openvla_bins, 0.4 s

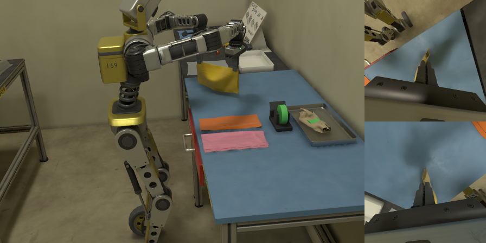R 257 -256 2015, 6 84 54, -62 45 -64, 2. L 89 -310 2143, 2 88 48, 63 -38 68, 2. Base. Camera 1713, -6 -90 -44

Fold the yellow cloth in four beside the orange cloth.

138 130 124 128 98 99 0 116 144 99 128 90 114 0 128 128 128
